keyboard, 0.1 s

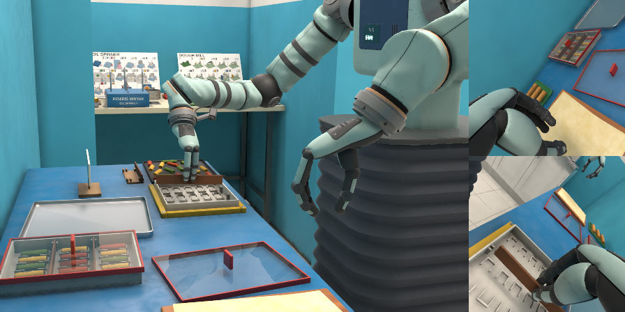R -92 306 1167, -2 100 0, 20 1 -98, 0, tips 13 34 106, 18 45 106, 3 45 106. L 118 203 646, 0 100 0, 100 0 9, 22, tips 13 -22 105, 17 -56 106, 3 -57 105. Base. Camera 1166, 0 22 98, 100 -2 0

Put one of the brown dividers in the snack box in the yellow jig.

R> d5 f1 s5 q1
